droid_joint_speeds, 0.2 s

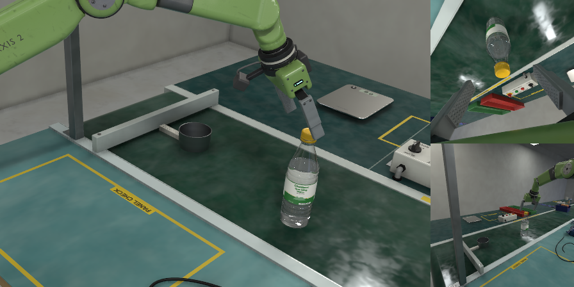R joints -16 56 48 -15 55 -15, 644 179 246, 46 13 -88, -27 96 0, 104. Camera 383 -752 698, 9 87 -48, 100 -6 7

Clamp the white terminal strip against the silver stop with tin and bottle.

[0.00, 0.23, -0.23, 0.00, 0.01, 0.00, 0.38]
